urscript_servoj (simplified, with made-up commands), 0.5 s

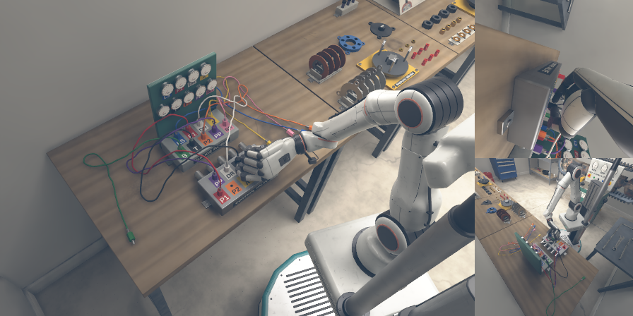R joints -10 16 137 -63 -82 -23, 466 322 64, 61 69 -38, -74 67 3, 2, tips 20 50 154, 26 83 158, 9 64 89, -14 61 79, -31 59 72. Torso joints 461. Base. Camera -175 574 1059, 54 -21 -82, -30 -95 5
servoj([-0.1678, 0.2815, 2.3873, -1.1031, -1.4394, -0.3986])
rq_move(251)
set_thumb([0.020, 0.050, 0.154])
set_index([0.026, 0.083, 0.158])
set_middle([0.009, 0.064, 0.089])
set_ring([-0.014, 0.061, 0.079])
set_little([-0.031, 0.059, 0.072])
set_torso([0.461])
set_base([0.000, 0.000, 0.0000])

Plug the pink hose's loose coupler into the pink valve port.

servoj([-0.0989, 0.0928, 2.3745, -1.4609, -1.3344, 0.1021])
rq_move(218)
set_thumb([0.023, 0.037, 0.155])
set_index([0.024, 0.095, 0.157])
set_middle([0.009, 0.061, 0.102])
set_ring([-0.014, 0.057, 0.087])
set_little([-0.030, 0.057, 0.078])
set_base([0.000, 0.000, 0.0003])
